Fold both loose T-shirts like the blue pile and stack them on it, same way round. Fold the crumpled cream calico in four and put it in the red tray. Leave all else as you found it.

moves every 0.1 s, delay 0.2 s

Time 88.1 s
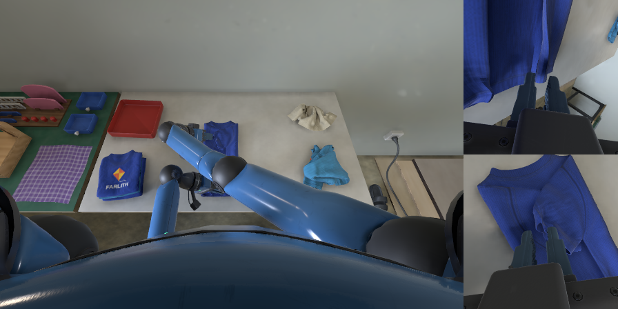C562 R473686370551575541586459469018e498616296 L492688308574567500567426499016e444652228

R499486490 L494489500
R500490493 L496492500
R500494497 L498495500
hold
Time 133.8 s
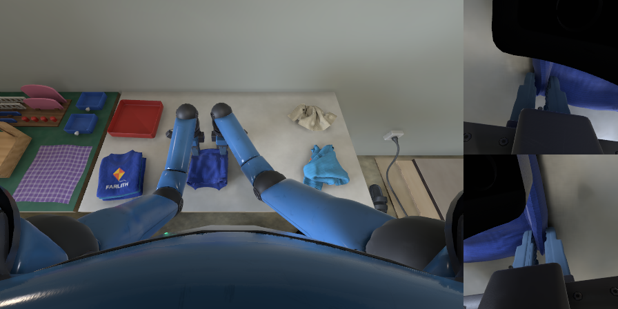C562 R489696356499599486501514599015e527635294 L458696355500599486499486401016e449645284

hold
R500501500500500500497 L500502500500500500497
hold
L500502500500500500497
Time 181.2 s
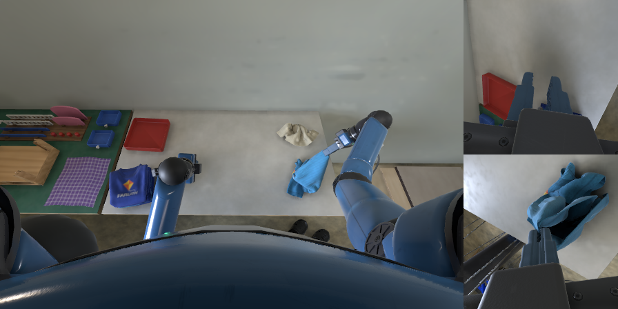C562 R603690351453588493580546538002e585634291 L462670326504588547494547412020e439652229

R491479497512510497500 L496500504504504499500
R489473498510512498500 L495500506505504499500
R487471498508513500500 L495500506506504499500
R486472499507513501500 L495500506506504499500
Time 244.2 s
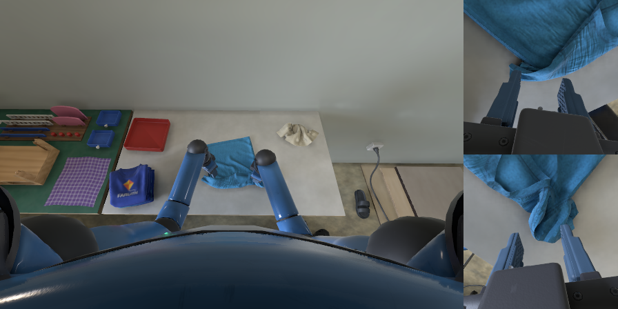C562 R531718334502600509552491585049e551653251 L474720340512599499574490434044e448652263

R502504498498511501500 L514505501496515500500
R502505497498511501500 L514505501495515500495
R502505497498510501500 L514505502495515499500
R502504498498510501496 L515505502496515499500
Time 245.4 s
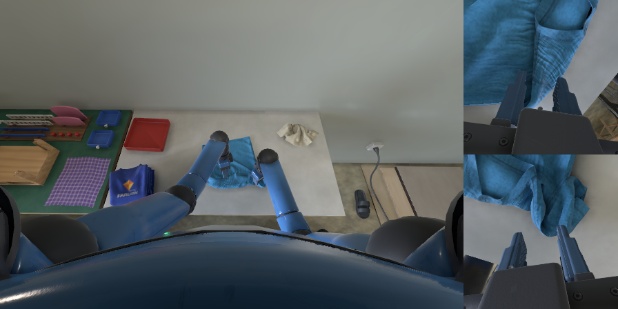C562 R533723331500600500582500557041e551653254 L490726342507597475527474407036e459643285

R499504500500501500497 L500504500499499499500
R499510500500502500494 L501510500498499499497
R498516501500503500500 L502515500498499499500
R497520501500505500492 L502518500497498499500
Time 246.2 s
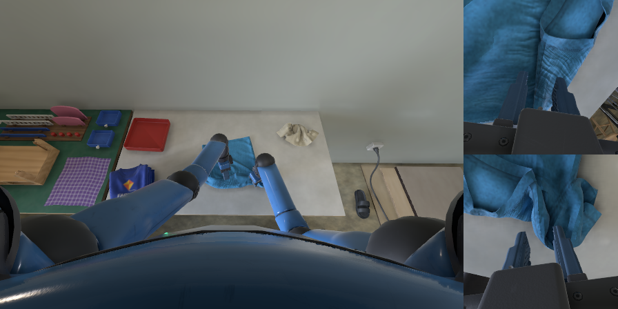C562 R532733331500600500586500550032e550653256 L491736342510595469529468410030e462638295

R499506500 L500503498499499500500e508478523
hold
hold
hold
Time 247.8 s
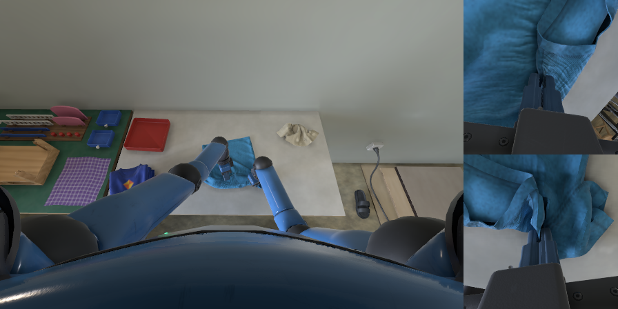C562 R531738331500600500588500547003e549653258 L492739339512594468530466411003e464634299

hold
L500500499
hold
hold
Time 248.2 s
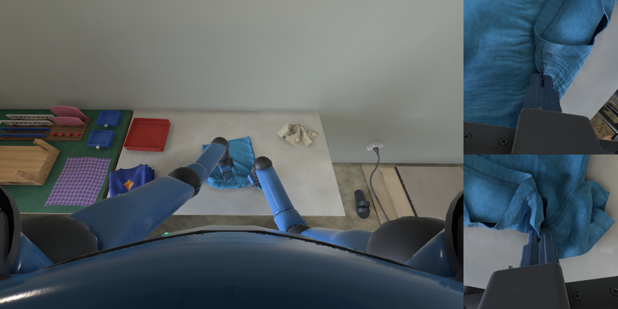C562 R530738331500600500588500547002e549653258 L492738338511594468530466411002e463636297

hold
R501496499500497500500 L499496498502501501500
R502491497501493500500 L497491495505503501500
R503486496501489500500 L495486492508504502500
R504483496502486500500 L493482490510505502500
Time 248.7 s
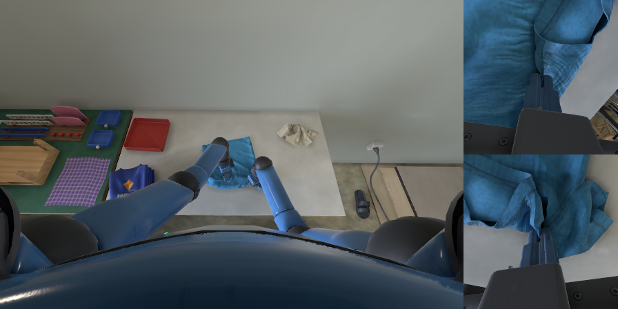C562 R530737331500600501587500550002e549653257 L492737338510595470530468410002e463638294

R503481497502484500500 L493480491511506502500
R502481498502484499500 L493479493511506503500
R501481500503485499500 L493479498511505503500
R501481501504485499500 L494479501511505502500
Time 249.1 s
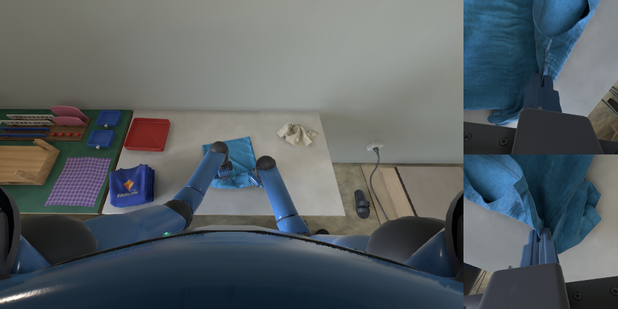C562 R532729330500600504574498567002e551653253 L489729335506599484523483404002e457648276

R500479503505485498500 L494479502512505502500
R499479504506486497500 L494479502512504502500
R497478506507486498500 L495478502511504501500
R497478507507486498500 L495478503511504501500
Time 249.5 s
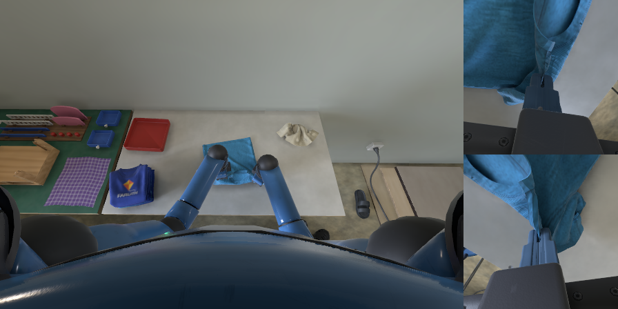C562 R532720330501599510556491582002e552653247 L486720334502600501516501401002e452652263

R497477508507486497500 L494478503511504501500
R496476510507486497500 L494477503512504501500
R495476511507488497500 L494476504512504501500
R495475512508489497500 L493474506511503502500
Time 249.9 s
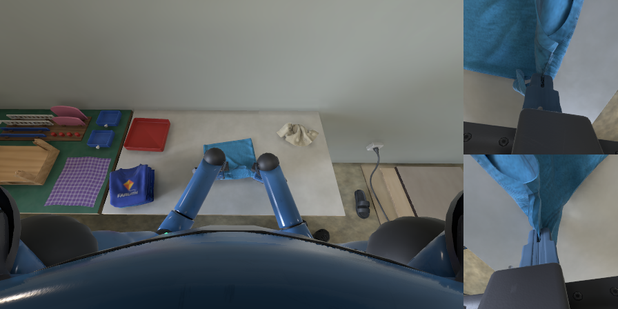C562 R531710334501598521537480591002e553653245 L484710336501598518510518402002e449653255

R494473514510490497500 L492473510512503502500
R492472517512491497500 L491472515512503501500
R491471520512492496500 L490471520512503501500
R490470523512492496500 L490470524512502501500
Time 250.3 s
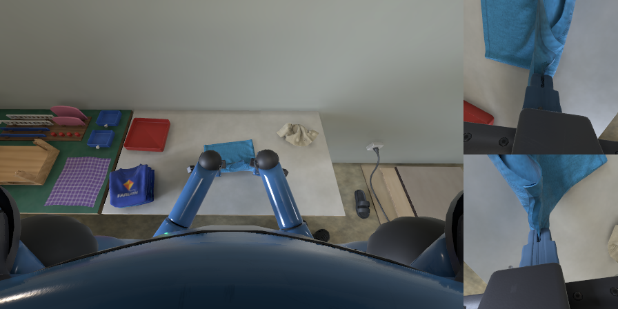C562 R528698340501594534521466592002e553653244 L481699339500594535504535406002e445653248

R490469524512492496500 L489470526512502501500
R490469524512492496500 L489470526512503501500
R490471523512494497500 L490470524512502501500
R490470522512497498500 L490470522513501501500
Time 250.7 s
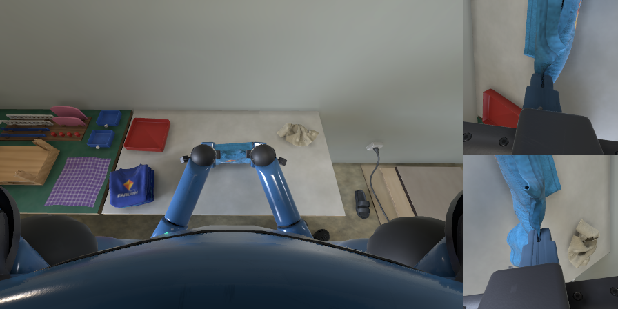C562 R524685349501586551507449586002e552653247 L476685350501586551501551414002e445653248

R490470521513498499500 L489470522513500501500
R490471521513499500500 L489471522513500500500
R490471522513500500500 L489471521512500499500
R490472521512500500500 L489472521512500500500
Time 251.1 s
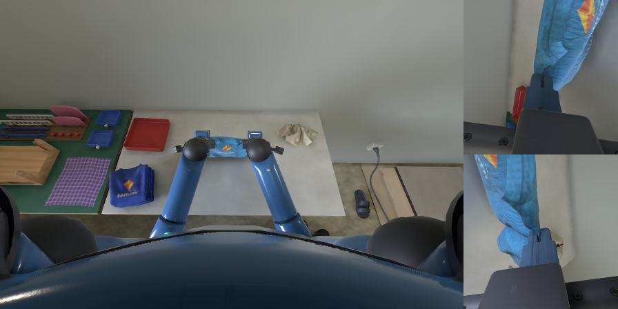C562 R520672359501575566501434575002e550653251 L471672360501575566499566425002e446653249

R492478517510500500500 L492478517510500500500
R495484512507500500500 L494484512507500500500
R498491506504500500500 L497491506504500500500
hold
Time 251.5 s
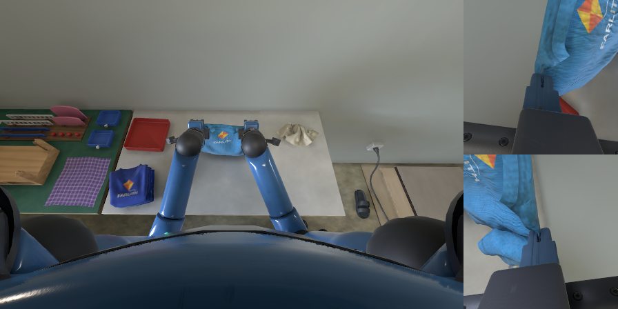C562 R516662367501565576502424565002e548653255 L468662368502564576499576436002e446653251

hold
hold
hold
hold
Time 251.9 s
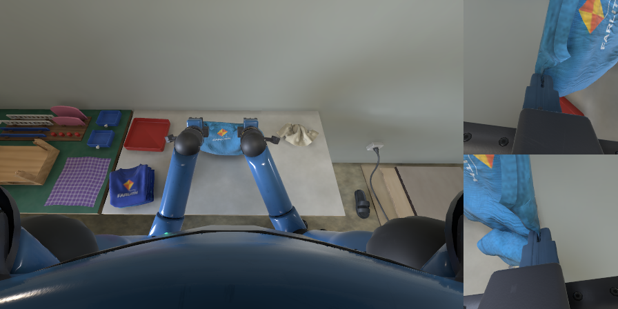C562 R515660369501562578502422562002e548653256 L467660369502562579499579438002e446653251

hold
hold
hold
hold
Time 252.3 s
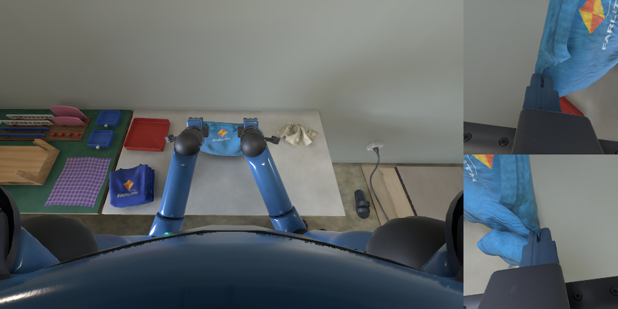C562 R515660368501562578502422562002e548653255 L467660369502562579499579438002e446653251

hold
hold
hold
hold
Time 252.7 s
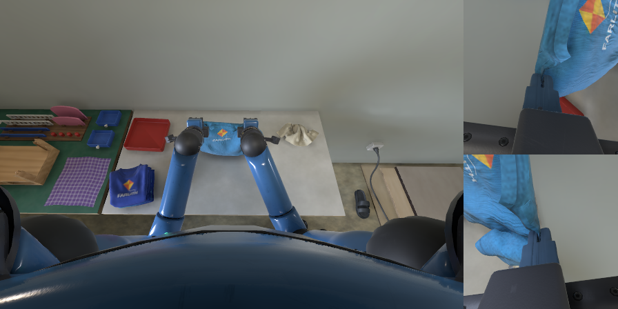C562 R515660369501562578502422562002e548653255 L467660369502562579499579438002e446653251

hold
R500490502502500499500 L501490502502500500500
R501480506504500499500 L501480505504500500500
R502473510506501500500 L502473511506500500500
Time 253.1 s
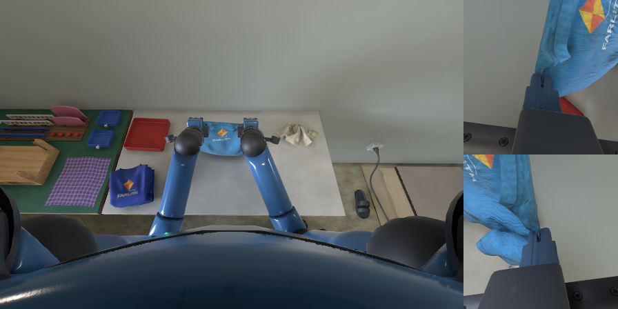C562 R515660369501562579501421562002e548653255 L467660369502562579499579438002e446653251

R503470515508501500500 L503470516508499500500
R503475519508500499500 L503475519508499500500
R504484522507500499500 L503484522507500500500
R504492530506500500500 L503491530505500500500
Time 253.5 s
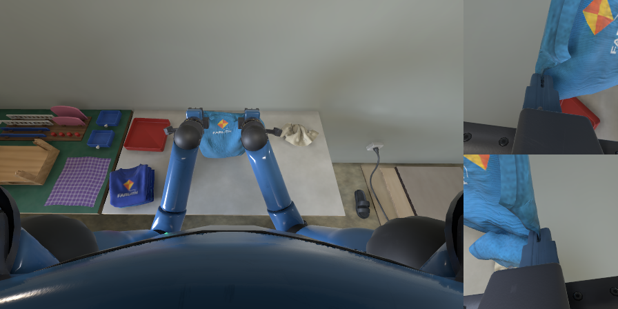C562 R516648374502554584501416554002e546652259 L468648375501554584499584446002e448653256

R503497536 L504496536504500500500
R503499535502500500500 L503499535
R502501527 L502501527501500500500
R501509510500500500500 L501509510499500500500
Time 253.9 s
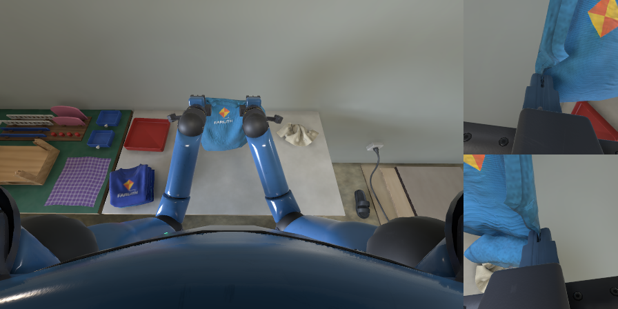C562 R518645388502548588501412548002e544650268 L470645389501548588499588452002e450651266

R500517493497500500500 L500518492497500500500
R500524481496500500500 L500525481496500500500
R500527476495500500500 L500527477496500500500
R500527476495500500500 L500526476496500500500
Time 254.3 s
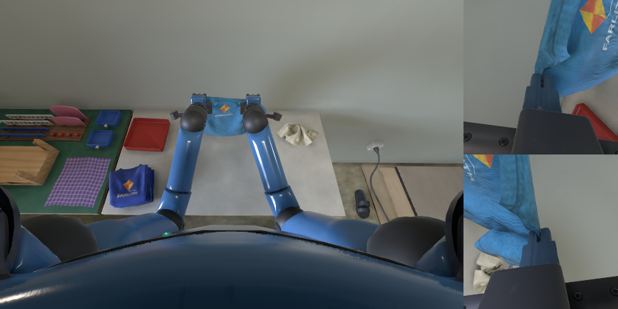C562 R518650390502550586501414550002e543649270 L470651391501550586499586450002e451650269

R500524477496500500500 L500524477496500500500
R500523476496500500500 L499523476495500500500
R500521474496500500500 L499522475495500500500
R499520473496500500500 L500520474496500500500
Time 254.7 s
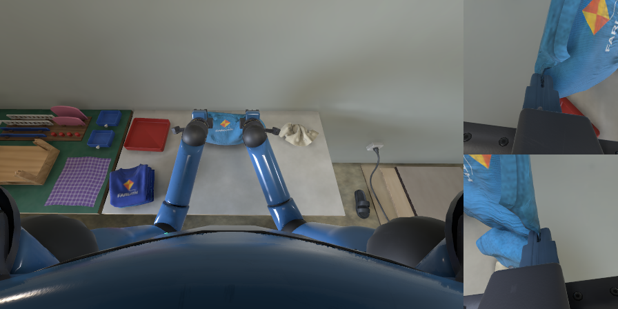C562 R518662380502556583501417556002e546652262 L470662381501556583499583444002e448652260

R499520474496500500500 L500520473496500500500
R500521475496500500500 L500521474497500500500
R500522476497500500500 L500522476497500500500
R500523477497500500500 L500523477497500500500
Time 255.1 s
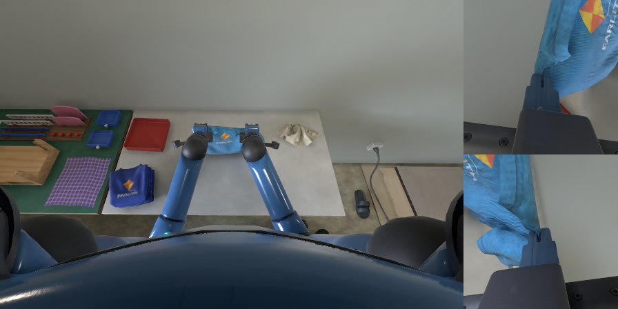C562 R518671369502561579501421561002e549653253 L470671369501561579500579439002e446653250

R500523477 L500523477498500500500
R500523477498500500500 L499523477498500500500
R500523477497500500500 L499523477497500500500
R499523477497500500500 L500523477497500500500
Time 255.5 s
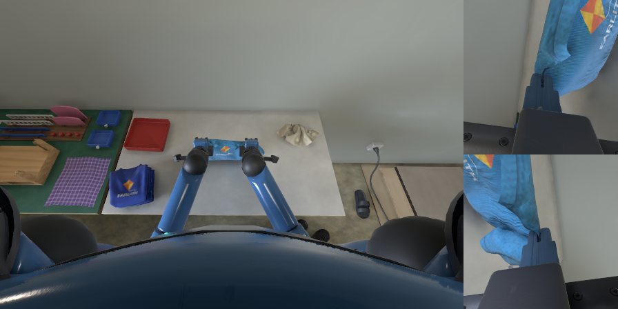C562 R518682358502564577501423564002e554653244 L469682359501564577499577436002e442653240

R499523477497500500500 L500524477497500500500
R500523478497500500500 L500524478497500500500
R500524478496500501500 L500524478497500500500
R500524477496500500500 L499523477496500500500
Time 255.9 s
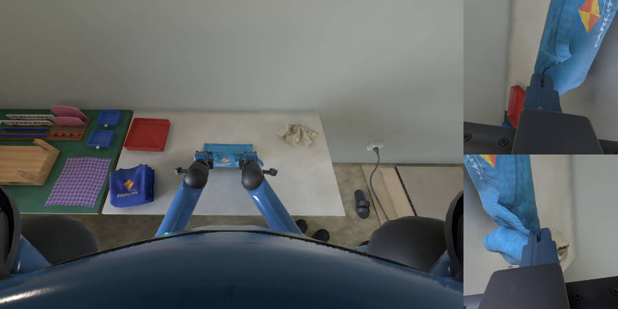C562 R518692348502567574501426567002e558653237 L469692349501567574500574433002e439652232

R500524477496500500500 L500524477495501500500
R499524477496499500500 L500524478496500500500
R500523478496499500500 L499523478496500500500
R500519483496500500500 L500519482497500500500
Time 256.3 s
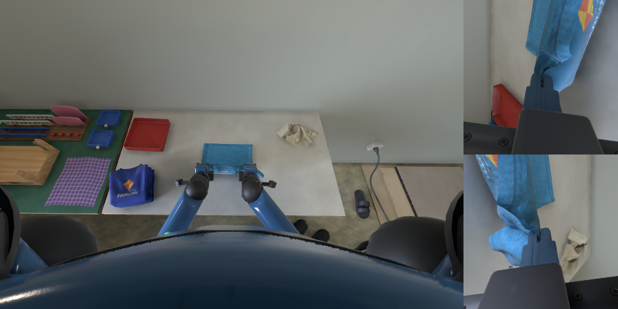C562 R518703338502571570501430571002e562652232 L469703339501571570499570429002e435651226

R500514488 L500514488498500500500
R500507494 L500507494498500500500
R500502498
hold
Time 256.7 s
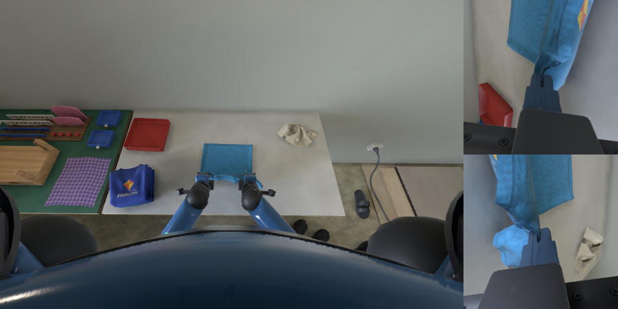C562 R518710331502574567501433574002e565651230 L469710332501574567499567426002e433650223

hold
L500500500
hold
hold
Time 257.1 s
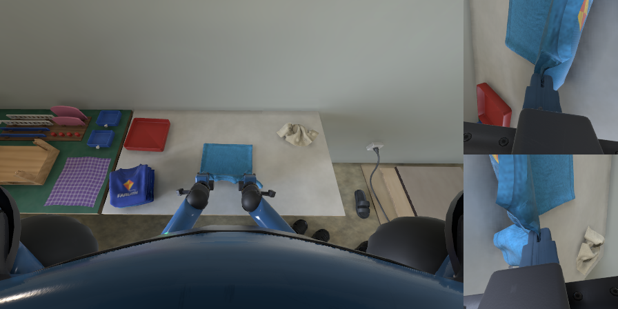C562 R517710331502574567501433574002e565651230 L469710332501574567499567426002e433650223

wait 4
R500504496499500500500 L500504496
R500509492498500500500 L500509491499500500500
R500514487498500501500 L499514486498500500500
R499517483497500501500 L499518483497500501500
R499519481497500500500 L499520481497501501500
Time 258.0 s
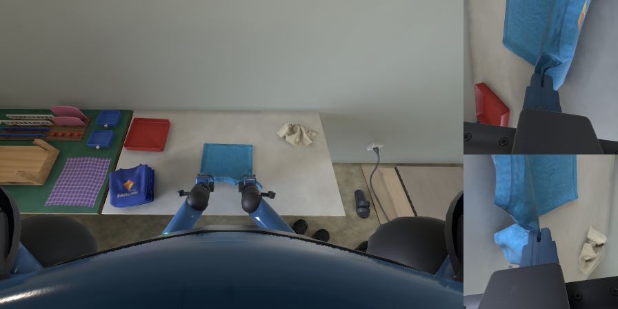C562 R517712329502575566501434575002e566651230 L469712330501575567499567425002e432649223

R500520481497500500500 L499519481497501500500
R500519481497500501500 L500519481497500500500
R500519481497500501500 L500520481497500500500
R500519481497500500500 L500519481497500500500
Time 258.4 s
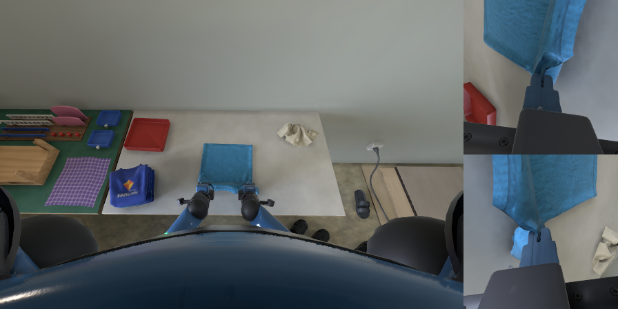C562 R517720322502577563501437577002e569650229 L469721322501577564498564423002e429648221

R500519480497500500500 L499519481497500500500
R499520481496499500500 L499519481497500500500
R499519482496499500500 L500519482497500500500
R499516486497500500500 L500517486496500500500
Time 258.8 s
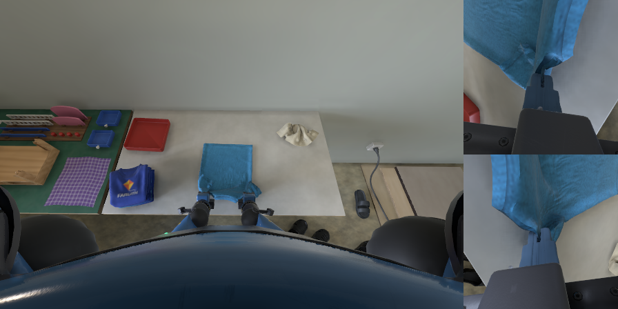C562 R517728314501580561502439580002e571650229 L469728315501579561498561421002e426647221

R500512490497500500500 L500513490
R500506495 L500506495498500500500
hold
hold
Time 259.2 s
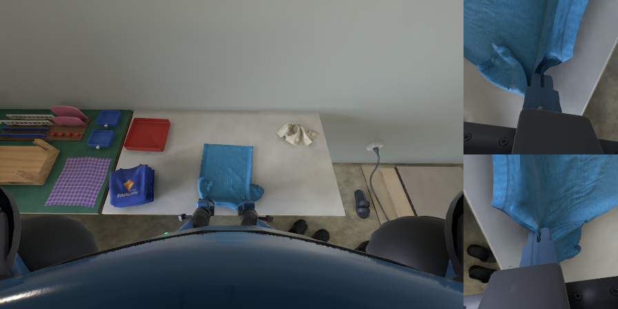C562 R517736307501583556501444583002e572650231 L468737308501582557498557418002e424647222

hold
hold
L500500500
hold
hold
R500500500
R500500500500500500518 L500500500500500500518
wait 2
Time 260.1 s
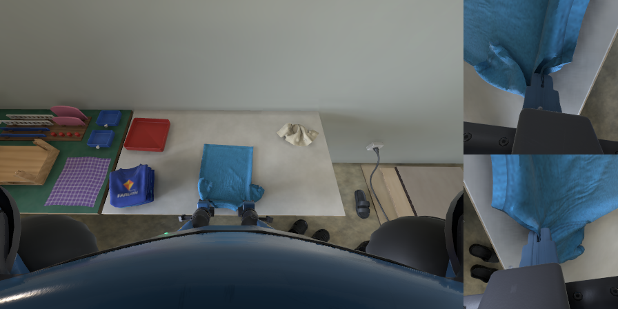C562 R517737306501583556501444583002e572650231 L468737307501583556498556417002e424647222

hold
hold
hold
hold
